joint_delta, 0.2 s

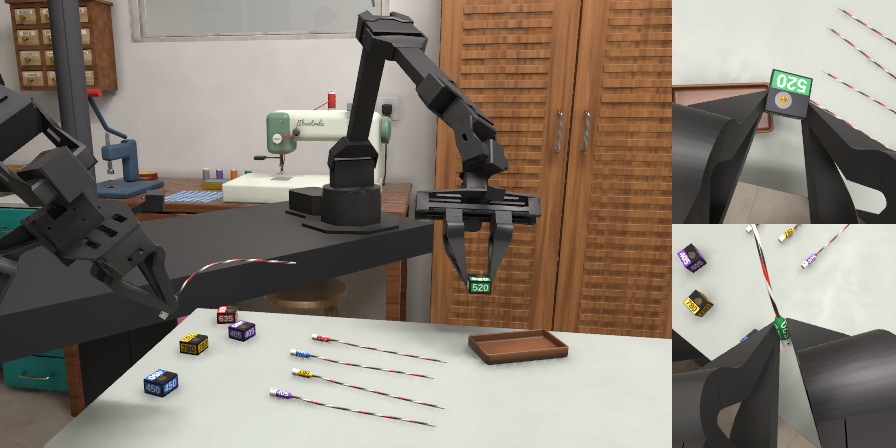R joints 31 28 83 34 54 103, 470 -112 915, 3 55 -84, 100 1 4, 6. L joints 19 27 91 29 33 135, 571 233 894, 40 -42 -82, -70 -72 3, 24. Camera 964 -298 1108, -76 61 -23, 63 78 0

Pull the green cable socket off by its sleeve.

R495524462421553521494 L480515496474470555490
